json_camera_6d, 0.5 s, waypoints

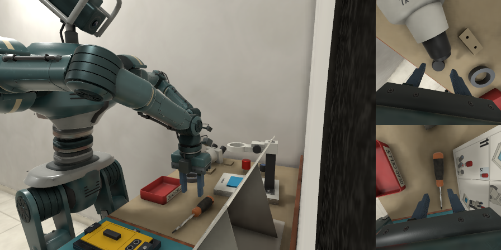R 14 201 694, 5 97 25, 88 8 -48, 45. L 28 154 1131, 2 99 17, 4 17 -98, 61. Base. Camera 418, -2 -98 -18
{"right": {"position": [0.014, 0.201, 0.694], "rotation": [0.480, -0.246, 0.842, 0.876, 0.080, -0.476], "gripper": 0.045}, "left": {"position": [0.028, 0.154, 1.131], "rotation": [0.999, -0.023, 0.036, 0.039, 0.171, -0.985], "gripper": 0.061}, "base": [0.000, 0.000, 0.000]}

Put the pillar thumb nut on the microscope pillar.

{"right": {"position": [0.013, 0.201, 0.694], "rotation": [0.479, -0.252, 0.841, 0.876, 0.078, -0.476], "gripper": 0.045}, "left": {"position": [0.025, 0.181, 1.135], "rotation": [0.999, -0.015, 0.038, 0.040, 0.179, -0.983], "gripper": 0.049}, "base": [0.000, 0.000, 0.000]}
